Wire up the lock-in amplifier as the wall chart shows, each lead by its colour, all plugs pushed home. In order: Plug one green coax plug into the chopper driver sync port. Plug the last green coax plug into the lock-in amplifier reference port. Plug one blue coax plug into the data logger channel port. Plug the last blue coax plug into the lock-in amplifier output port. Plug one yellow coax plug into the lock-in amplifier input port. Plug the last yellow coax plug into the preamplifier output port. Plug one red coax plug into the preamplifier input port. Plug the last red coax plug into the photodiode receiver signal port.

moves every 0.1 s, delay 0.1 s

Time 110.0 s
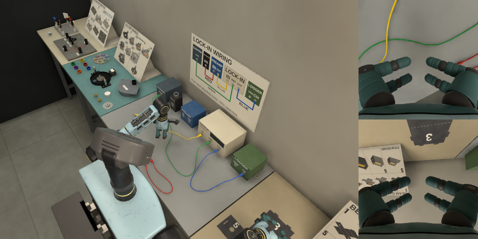C546 R597753349572557540451500587024t519480609i519520609m481519609r481480609e547700253 L480782491500600500487500401024t519520609i519480609m481481609r481520609e422750447

hold
hold
B500503500
B500511500
B500522500
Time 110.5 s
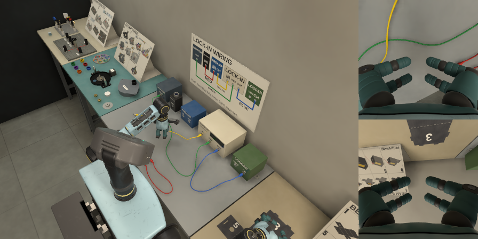C546 R596753349571557540451499587024t519480609i519520609m481519609r481480609e546700255 L480782492500600500487500401024t519520609i519480609m481481609r481520609e421750448

B500534500
B501545500
B501553500
B501559500
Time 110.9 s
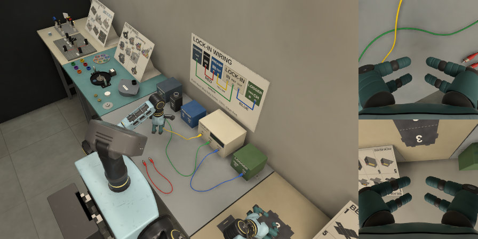C546 R587753361571557540451500587024t519480609i519520609m481519609r481480609e536701269 L470782504500600500487500401024t519520609i519480609m481481609r481520609e410750462

B500563500
B501565500
L499499499 B501563500
B501560500
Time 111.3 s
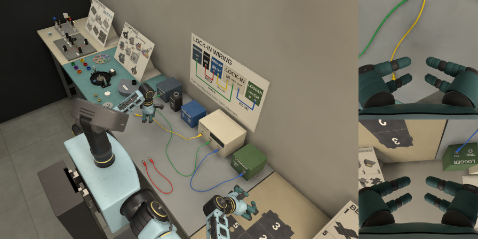C546 R571753383572557540451500587024t519480609i519520609m481519609r481480609e519700290 L454782526500600500487500401024t519520609i519480609m481481609r481520609e394750484

B500554501
B500546501
B500536500
B500526499
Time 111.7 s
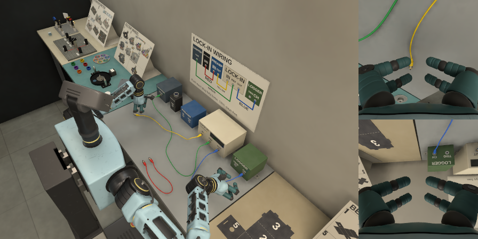C546 R557752401572557540451500587024t519480609i519520609m481519609r481480609e507700306 L441782544500600499487500401024t519520609i519480609m481481609r481520609e382750499

B500514500
hold
hold
hold
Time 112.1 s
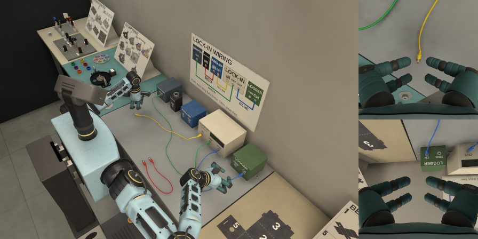C546 R554753405572557540451500587024t519480609i519520609m481519609r481480609e505700309 L438782547500600500487500401024t519520609i519480609m481481609r481520609e380750502

hold
hold
L499503500
L500508499500501500500e496497502
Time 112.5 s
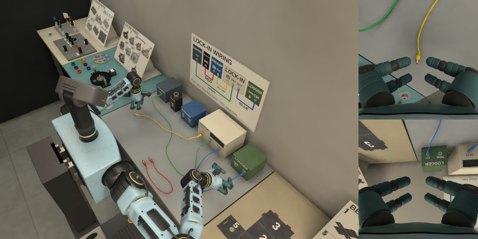C546 R555753404571557540451500587024t519480609i519520609m481519609r481480609e505700309 L438782547500600500487500401024t519520609i519480609m481481609r481520609e380750502

L502521498e493497502
L502533498
L501543499500501500500
L500547499
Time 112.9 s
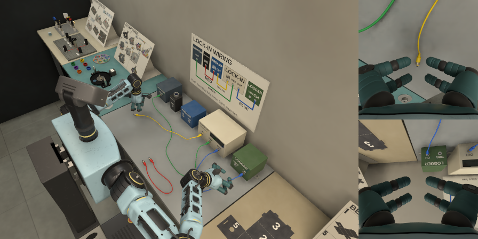C546 R555753404571557540451500587024t519480609i519520609m481519609r481480609e505700309 L439791547500600500486499401024t519520609i519480609m481481609r481520609e379750502

L500542499
L499533499
L499523499
L499515499
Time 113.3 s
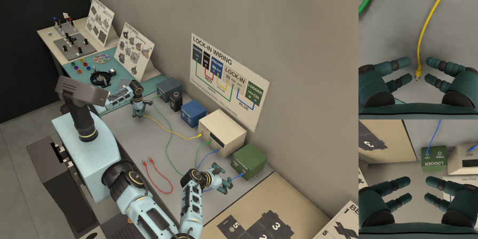C546 R555753404571557540451500587024t519480609i519520609m481519609r481480609e505700309 L439801547500600499485499401024t519520609i519480609m481481609r481520609e379752500

hold
hold
Lr500500501
Lt500500501i500500501m500499501r500500501
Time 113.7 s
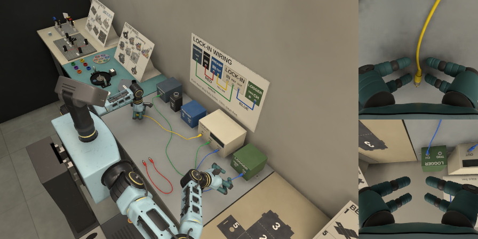C546 R555753404571557540451500587024t519480609i519520609m481519609r481480609e505700309 L439803546500600500485500401023t519520608i519481608m481481608r481520608e379752500

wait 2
Lt500496501i500504501m500504501r500496501
hold
Lt500495501i500505501m500504501r500496501
Lt500495500i500505500m500504500r500496500
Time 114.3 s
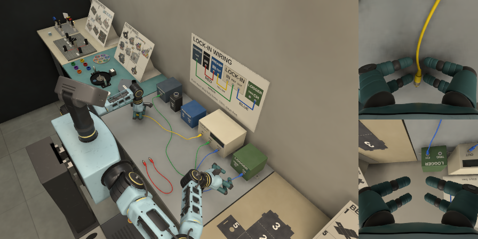C546 R555753404571557540451500587024t519480609i519520609m481519609r481480609e505700309 L439803546500600500485500401015t519515609i519485609m481484609r481516608e379752500

Lt500495501i500505501m500504501r500496501
Lt500496501i500505501m500504501r500496501
Lt500496501i500504501m500499501r500501501
Lt500495500i500505500
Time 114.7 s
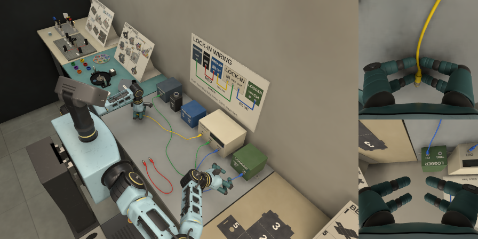C546 R555753404571557540451500587024t519480609i519520609m481519609r481480609e505700309 L439803546500600500485500401003t519509609i519490609m481487609r481513609e379752500

Lt500495500i500505500
Lt500495500i500505500
Lt500499500i500501500m500501500r500499500
Lt500498498i500503497m500504498r500496498
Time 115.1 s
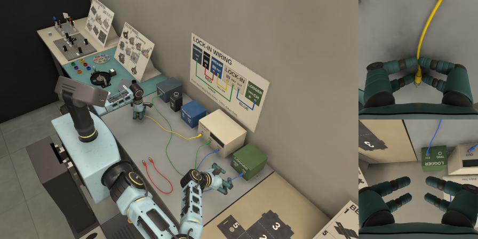C546 R555753404571557540451500587024t519480609i519520609m481519609r481480609e505700309 L439803546500600500485500401000t519506609i519492609m481486609r481514609e379752500

Li500505497m500505498r500495498
hold
L499502500
L499501500
L499496500
L499489500
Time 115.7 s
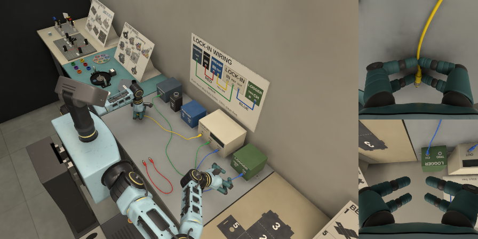C546 R555753404571557540451500587024t519480609i519520609m481519609r481480609e505700309 L439803546500600500485500401000t519507608i519492608m481488608r481513608e379752500

L499483500
L499478499
L499479499t500497498
L499484499
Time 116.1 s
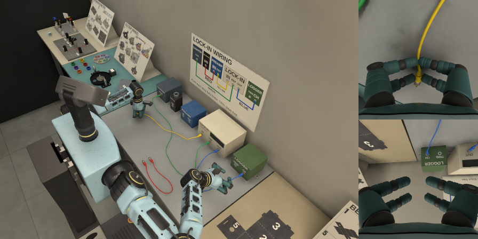C546 R555753404571557540451500587024t519480609i519520609m481519609r481480609e505700309 L439799547500600500485500401000t519507609i519492609m481488609r481513609e378752500

L499490500
hold
hold
hold
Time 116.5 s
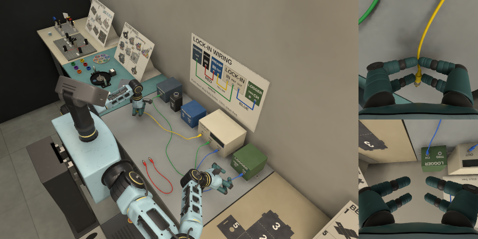C546 R555753404571557540451500587024t519480609i519520609m481519609r481480609e505700309 L439796547500600500485500401000t519507609i519492609m481488609r481513609e378751501

hold
L499496499
L499491499
L500483499
L502478498500502500500
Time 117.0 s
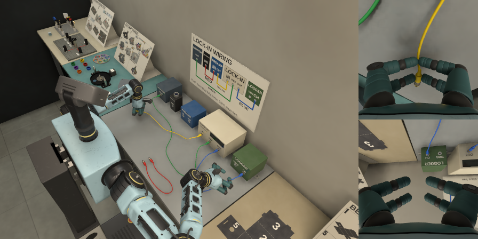C546 R555753404571557540451500587024t519480609i519520609m481519609r481480609e505700309 L439794547500600500485500401000t519507609i519492609m481488609r481513609e378751501

L508480494500508500500
L517485488500517500500
L528491480500528500500
L538496473500538500500
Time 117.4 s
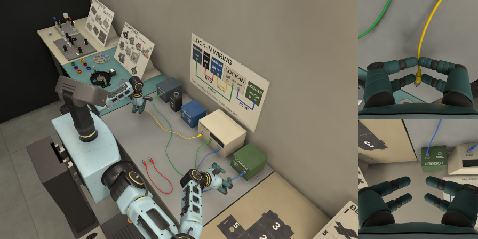C546 R555753404571557540451500587024t519480609i519520609m481519609r481480609e505700309 L442789545500600500475500403000t519507609i519492609m481488609r481513609e381750503

L544498469500545499500
L547499467500549499500
L548499467500550499500
L548499467500551499500
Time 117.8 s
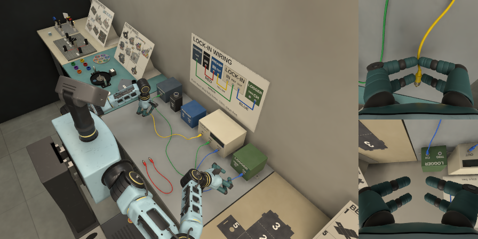C546 R555753404571557540451500587024t519480609i519520609m481519609r481480609e505700309 L456788536500600500434500425000t519507609i519492609m481488609r481513609e389749504

L547499468501551499500
L547499468501551499500
L546499470501551499500
L546499471501551500500
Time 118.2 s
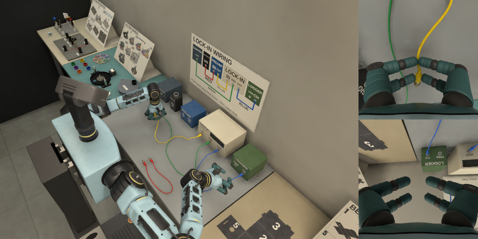C546 R555753404571557540451500587024t519480609i519520609m481519609r481480609e505700309 L471788526500600500405500470000t519507609i519492609m481488609r481513609e400747505

L545499472500551500500
L545499473500551500500
L546499475500550499500
L545499477501549499500
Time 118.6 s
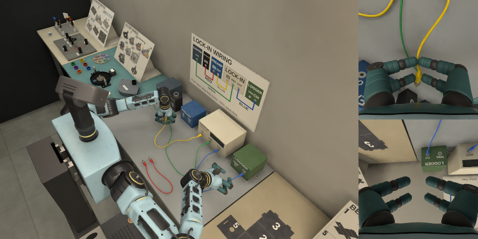C546 R555753404571557540451500587024t519480609i519520609m481519609r481480609e505700309 L485788518500600500403500524000t519507609i519492609m481488609r481513609e412743504

L542502481501544499500
L537505486501537499500
L530511494501525499500
L523515501501515499500
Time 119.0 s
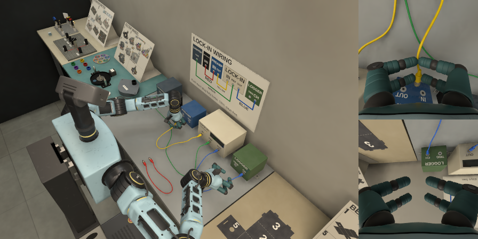C546 R555753404571557540451500587024t519480609i519520609m481519609r481480609e505700309 L498789513500600500423500564000t519507609i519492609m481488609r481513609e424738500

L515515505
L509512506
hold
hold
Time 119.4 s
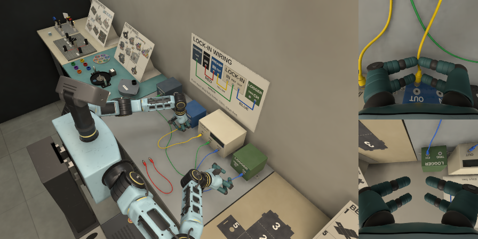C546 R555753404571557540451500587024t519480609i519520609m481519609r481480609e505700309 L504794514500600501430500571000t519507609i519492609m481488609r481513609e428736498

hold
hold
hold
L500500501
L501501503
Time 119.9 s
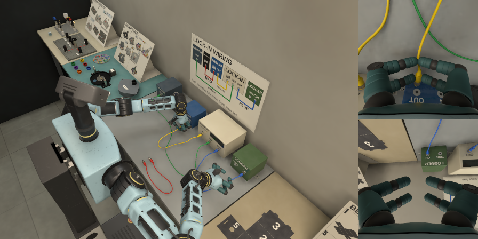C546 R555753404571557540451500587024t519480609i519520609m481519609r481480609e505700309 L504794514501600501430500571000t519507609i519492609m481488609r481513609e429737498

L504501507
L506501510
L506500510
L505500507
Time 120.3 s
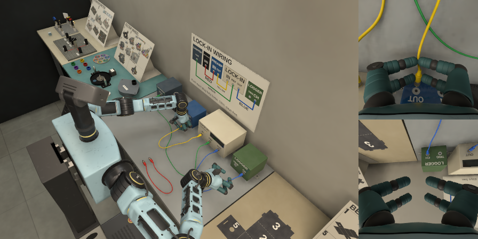C546 R555753404571557540451500587024t519480609i519520609m481519609r481480609e505700309 L506795517501600501430500571000t519507609i519492609m481488609r481513609e432734497

L505500506
L505500505
L505499504
L503499504
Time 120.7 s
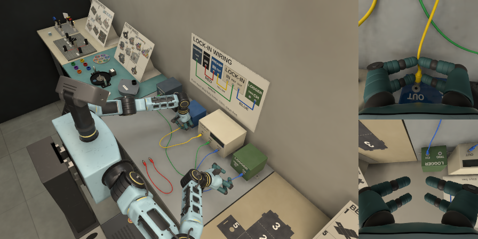C546 R555753404571557540451500587024t519480609i519520609m481519609r481480609e505700309 L508795518501600501430500571000t519507609i519492609m481488609r481513609e435732495

hold
hold
hold
hold
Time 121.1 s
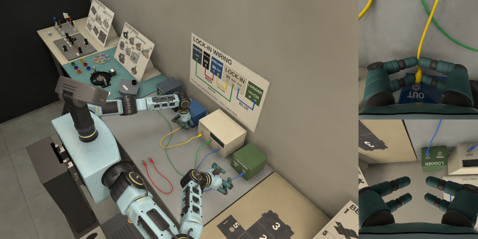C546 R555753404571557540451500587024t519480609i519520609m481519609r481480609e505700309 L509795519501600501430500571000t519507609i519492609m481488609r481513609e436731494

L500499501t500496498i500506496m500505497r500495497
L501499502t500493495i500511491m500510493r500489493
L503499503t500490491i500516485m500515487r500484487
L504499505t500489491i500517485m500516487r500484487
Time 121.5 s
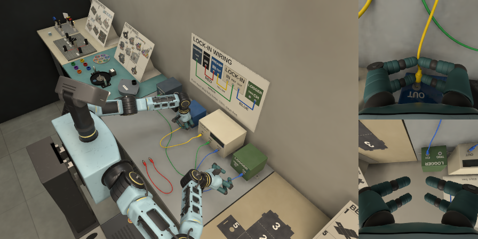C546 R555753404571557540451500587024t519480609i519520609m481519609r481480609e505700309 L509795519501600501430500571000t519506608i519493609m481489608r481512608e436730494

L506499506r500484487
L507499506
L506499506
L505499506
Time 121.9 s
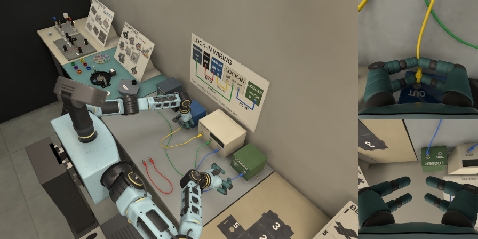C546 R554753404572557540451500587024t519480609i519520609m481519609r481480609e505700309 L510795520501600501430500571000t519505608i519494608m481490607r481511608e440727491

hold
hold
hold
hold
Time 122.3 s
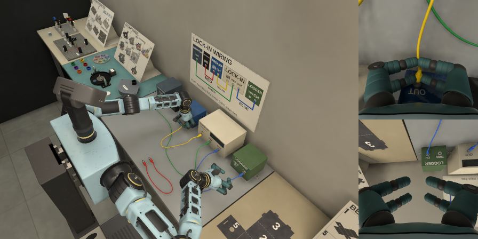C546 R554752404572557541451500587024t519480609i519520609m481519609r481480609e505701309 L511795520501600502429500571000t519505608i519494608m481490607r481512608e441726491

hold
L501500503
L500500501
L498500500
L497500499
hold
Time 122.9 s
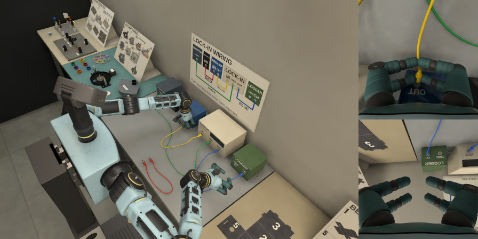C546 R555753404571557540451500587024t519480609i519520609m481519609r481480609e505700309 L510795520502600502429500571000t519505608i519494608m481490607r481511608e439728493

hold
hold
hold
hold
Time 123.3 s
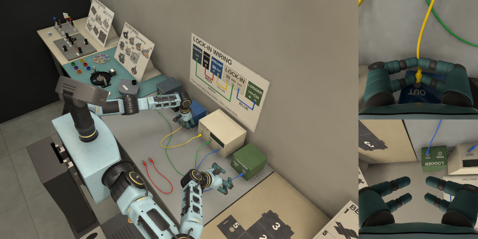C546 R555753404571557540451500587024t519480609i519520609m481519609r481480609e505700309 L510795520501600501430500571000t519505608i519494608m481490607r481511608e438729493

Li500515487m500514488
Lt500496495i500509491m500510492r500489491
Lt500506499i500497498m500499498r500499497
Lt500510501i500488501m500492502r500507501
Lt500512502i500486502m500491502r500508501
Lt500512502i500488502m500491502r500508501
Lt500506501i500494501m500495501r500505501
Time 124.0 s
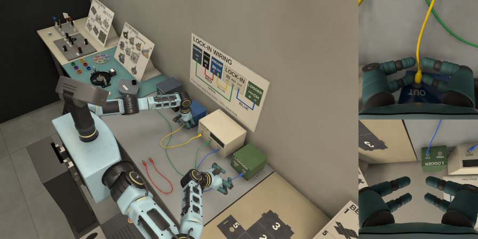C546 R555753404571557540451500587024t519480609i519520609m481519609r481480609e505700309 L510795520501600501430500571016t519516608i519484609m481483609r481517609e438729493

Li500498500m500499500r500501500
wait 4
L498499500
L497496500
L496491499
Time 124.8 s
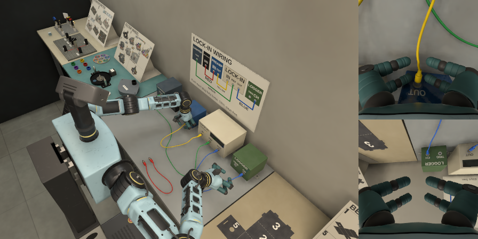C546 R555753404571557540451500587024t519480609i519520609m481519609r481480609e505700309 L510795520501600501430500571024t519520609i519480609m481480609r481520609e438729493

L494482497500500499500
L492475495501499497500
L489471491504497490500
L486471485508493483500
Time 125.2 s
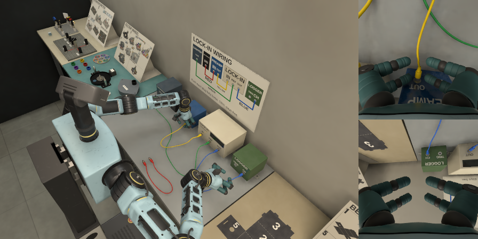C546 R555753404571557540451500587024t519480609i519520609m481519609r481480609e505700309 L509790519503600502429501571024t519520609i519480609m481480609r481520609e432732497

L480474475510487473500
L475477464510481465500
L469480453506477458500
L465482445501474456500
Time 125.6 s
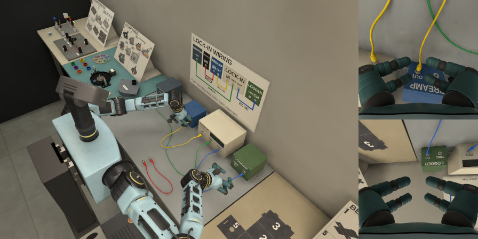C546 R555753404571557540451500587024t519480609i519520609m481519609r481480609e505700309 L505782512529594516422513561024t519520609i519480609m481480609r481520609e410745503

L462483439493473458500
L460484436485473463500
L459487435478474473500
L457491436472474485500
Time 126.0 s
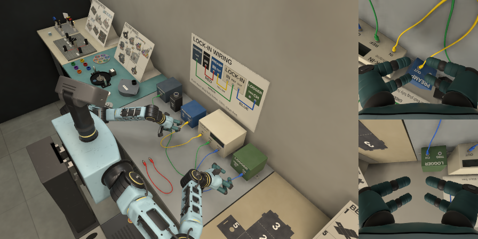C546 R555753404571557540451500587024t519480609i519520609m481519609r481480609e505700309 L495777494560576525421550536024t519520609i519480609m481480609r481520609e388756496

L457496437467474500500e485522465
L456501438465473513500
L457507439466471525500
L458510441469471534500
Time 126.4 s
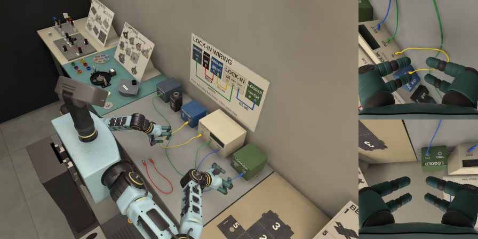C546 R555753404571557540451500587024t519480609i519520609m481519609r481480609e505700309 L482776474555582515418557495024t519520609i519480609m481480609r481520609e386763485

L464510447476474536500e548503485
L469510454482477536500e552480527
L475510467489482532500e550466550
L479510481494486527500e542465546
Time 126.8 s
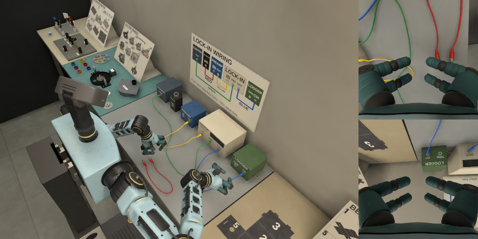C546 R555753404571557540451500587024t519480609i519520609m481519609r481480609e505700309 L471779457522598502410521461024t519520609i519480609m481480609r481520609e400761486

L485507491497491520500e530473531
hold
L495501498
L497500499499499503500
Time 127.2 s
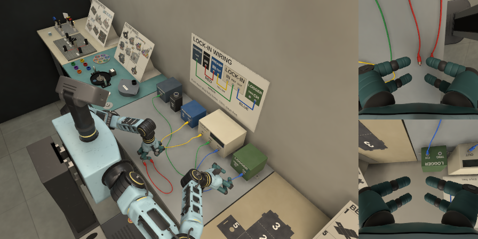C546 R555753404571557540451500587024t519480609i519520609m481519609r481480609e505700309 L467782454502600500413502451024t519520609i519480609m481480609r481520609e407755494

hold
hold
hold
L499502501e500497503
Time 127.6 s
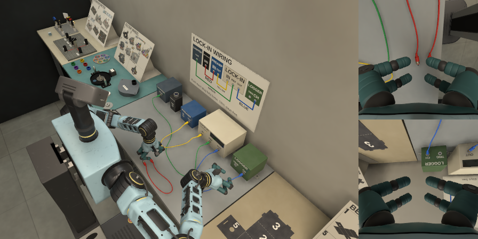C546 R555753404571557540451500587024t519480609i519520609m481519609r481480609e505700309 L466782454500600499413500451024t519520609i519480609m481480609r481520609e407754494

L499505501e500495506
L499514503e498492511
L499524504e496491514
L499535504e493492513
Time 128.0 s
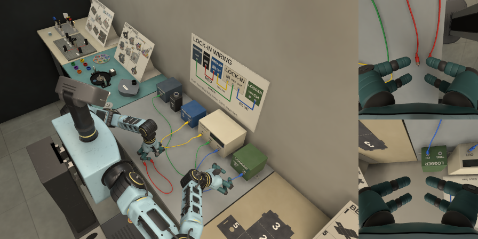C546 R555753404571557540451500587024t519480609i519520609m481519609r481480609e505700309 L467785454500600500413500451024t519520609i519480609m481480609r481520609e407753496

L499541503e492496508
L499541502
L498537501
L498530501
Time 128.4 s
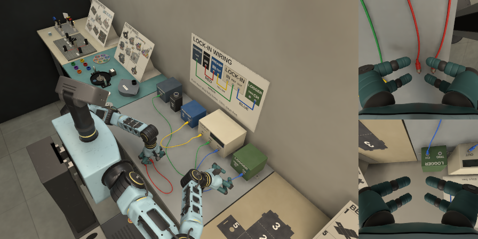C546 R555753404571557540451500587024t519480609i519520609m481519609r481480609e505700309 L467796455499600500413499451024t519520609i519480609m481480609r481520609e404752498

L498522500
L498515500
L499510500
hold
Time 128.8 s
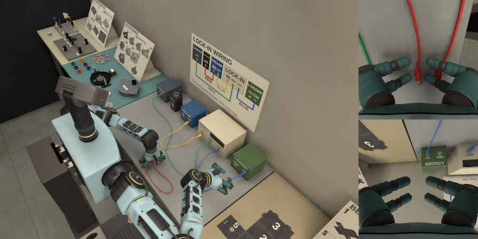C546 R555753404571557540451500587024t519480609i519520609m481519609r481480609e505700309 L467803455500600499413499451024t519520609i519480609m481481609r481520609e403753497

hold
hold
Lt500500501i500500501m500499501r500501501
Lr500501502
